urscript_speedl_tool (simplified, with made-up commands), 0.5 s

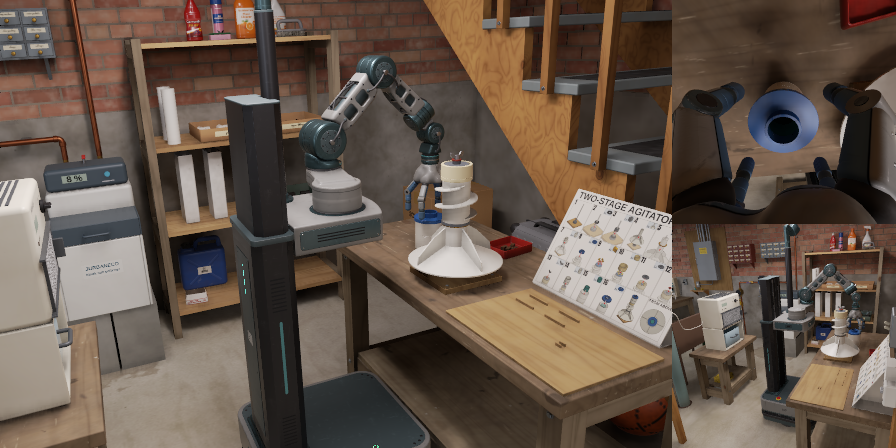R 295 579 1893, 0 100 0, -48 0 -88, 138, tips 0 -78 157, 78 0 157, 0 78 157, -78 0 157. Base. Camera 712, -1 31 95, 100 5 0

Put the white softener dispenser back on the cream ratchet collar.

speedl(in_tool([-0.001, 0.000, 0.129, 0.00, 0.00, -0.02]), a=5)
rq_move(36)
set_thumb([0.000, 0.000, 0.000])
set_index([0.000, 0.000, 0.000])
set_middle([0.000, 0.000, 0.000])
set_ring([0.000, 0.000, 0.000])
set_base([0.000, 0.000, 0.000])
